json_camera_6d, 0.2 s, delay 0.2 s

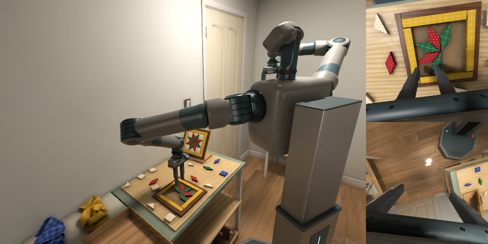R 643 -237 1305, 6 95 32, -92 18 -35, 128. L -21 363 1104, 6 95 32, -65 28 -71, 42. Base. Camera 763, -6 -95 -32
{"right": {"position": [0.643, -0.237, 1.305], "rotation": [0.392, 0.270, -0.879, -0.918, 0.179, -0.354], "gripper": 0.128}, "left": {"position": [-0.021, 0.363, 1.104], "rotation": [0.759, 0.165, -0.630, -0.648, 0.280, -0.708], "gripper": 0.042}, "base": [0.000, 0.000, 0.000]}

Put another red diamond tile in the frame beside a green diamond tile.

{"right": {"position": [0.644, -0.237, 1.306], "rotation": [0.392, 0.270, -0.879, -0.918, 0.178, -0.355], "gripper": 0.128}, "left": {"position": [0.056, 0.343, 1.169], "rotation": [0.807, 0.142, -0.573, -0.588, 0.289, -0.756], "gripper": 0.042}, "base": [0.000, 0.000, 0.000]}
